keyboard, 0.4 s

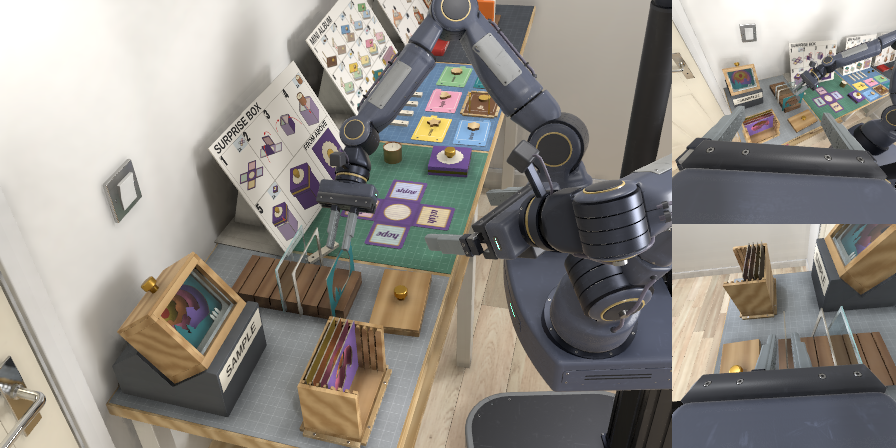R -74 921 1129, -25 61 -76, -95 0 31, 20. L 119 605 774, -57 46 68, 75 -4 66, 110. Base. Camera 1072, -5 61 79, 100 9 0

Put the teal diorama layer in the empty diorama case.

R> d1 f22 s2
